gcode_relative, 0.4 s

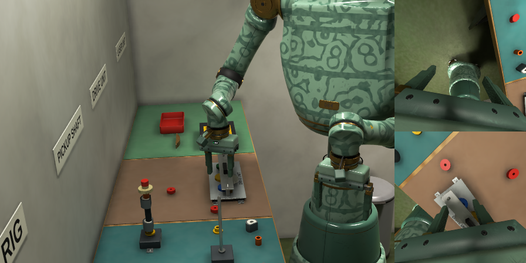R 295 -283 87, 0 0 -100, 20 -98 0, 57. L 388 136 125, 0 0 -100, 0 -100 0, 110. Base. Camera 1496 508 808, -75 -54 -38, -57 82 -6

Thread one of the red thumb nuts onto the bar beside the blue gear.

T1 G91 G1 X53.1 Y21.4 Z-7.0 A-0.2 B-0.1 C44.5 S49.4
